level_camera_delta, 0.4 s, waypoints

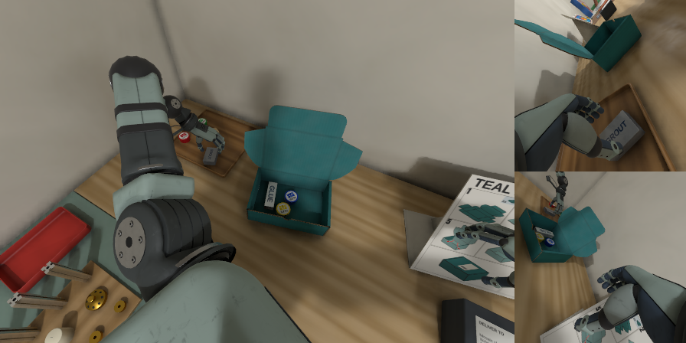R 403 405 96, -5 96 26, -20 -26 94, 66, tips 12 0 105, 18 79 106, 3 78 105, -11 79 103. L -173 593 521, 2 100 -1, -99 2 10, 55, tips 13 -6 105, 18 -73 105, 4 -74 105, -10 -74 102. Base. Head 48 54. Camera 648, 0 81 58, 100 0 0

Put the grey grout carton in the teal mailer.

R501500500500500500499t500500500i500500500m500500500r500500500 L504533499500500500478t500491500i500510500m500511500r500512500 B500500500
